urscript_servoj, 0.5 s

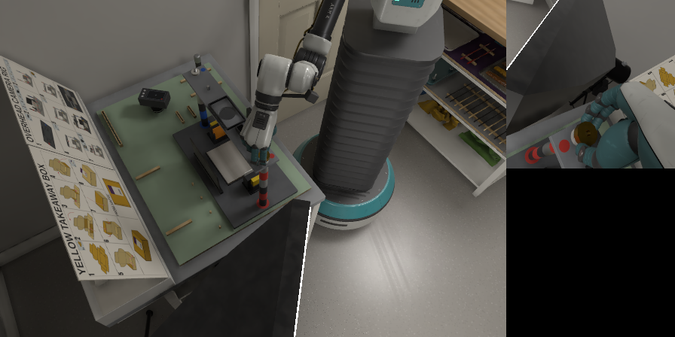R joints 41 12 92 7 -96 7, 590 -319 1110, 1 1 -100, 99 -15 1, 24, tips 15 27 124, 24 66 125, 6 65 124, -10 40 59, -21 39 54. Torso joints 447. Base. Camera 1141 -214 1948, -51 -12 -85, -22 97 -1
servoj([0.7175, 0.2118, 1.6140, 0.1257, -1.6819, 0.1292])
rq_move(192)
set_thumb([0.015, 0.027, 0.124])
set_index([0.024, 0.066, 0.125])
set_middle([0.006, 0.065, 0.124])
set_ring([-0.010, 0.040, 0.059])
set_little([-0.021, 0.039, 0.054])
set_torso([0.447])
set_base([0.000, 0.000, 0.0000])

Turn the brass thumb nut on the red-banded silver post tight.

servoj([0.8681, -0.0195, 1.2332, -0.6418, -1.8048, 1.0042])
rq_move(231)
set_thumb([0.016, 0.038, 0.121])
set_index([0.023, 0.060, 0.124])
set_middle([0.006, 0.062, 0.123])
set_ring([-0.011, 0.041, 0.057])
set_little([-0.021, 0.041, 0.052])
